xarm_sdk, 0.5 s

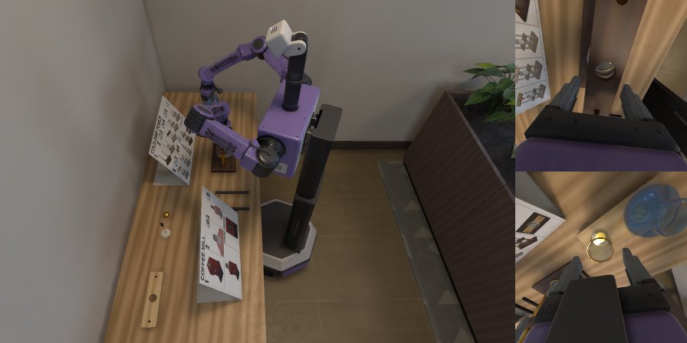R 588 -308 876, 0 0 -100, -3 -100 0, 76. L 395 -62 888, 0 0 -100, -93 -37 0, 74. Base. Camera -127 950 2109, 18 -58 -80, -94 -34 4
right.set_servo_cartesian([588.2, -307.8, 876.1, -179.9, 0.1, -1.7])
right.set_gripper_position(691)
left.set_servo_cartesian([395.2, -62.0, 888.1, -179.8, 0.0, -68.3])
left.set_gripper_position(673)
base.move(0.0, 0.0, 0.0)

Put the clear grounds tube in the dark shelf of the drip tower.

right.set_servo_cartesian([587.9, -308.2, 833.5, -179.9, 0.0, -1.8])
left.set_servo_cartesian([455.8, 4.1, 946.9, -179.9, 0.1, -52.5])
left.set_gripper_position(348)
base.move(0.1, 0.0, 0.0)
